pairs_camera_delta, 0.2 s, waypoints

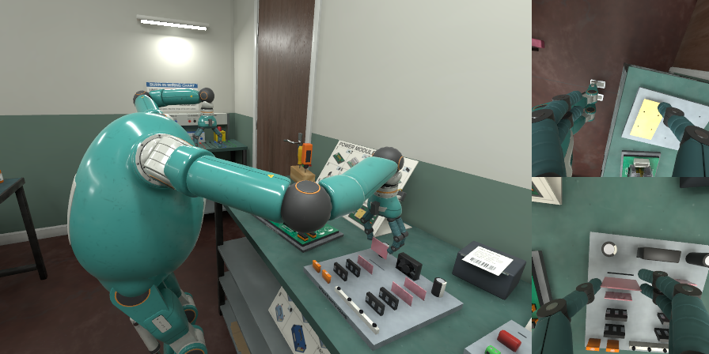R 322 178 737, 10 93 36, 54 26 -80, 51, tips 0 -35 146, 12 32 147, -12 35 147. L -280 -151 1285, -3 95 31, 83 -14 54, 105, tips 0 62 145, 12 -61 147, -12 -61 147. Base. Camera 482, 2 -95 -31

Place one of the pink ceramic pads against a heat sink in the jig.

R: position x=-6 y=-39 z=+1 rotation rx=+0.4 ry=+0.0 rz=+0.2 grip=-4 thumb thumb_x=+0 thumb_y=+2 thumb_z=+0 index index_x=+0 index_y=+0 index_z=+0 middle middle_x=+0 middle_y=-3 middle_z=+0 | L: position x=+0 y=+0 z=+0 rotation rx=-0.2 ry=+0.2 rz=-0.1 grip=-1 thumb thumb_x=+0 thumb_y=+0 thumb_z=+0 index index_x=+0 index_y=+0 index_z=+0 middle middle_x=+0 middle_y=+0 middle_z=+0 | base forward=+0 left=+0 turn_left=+0.0
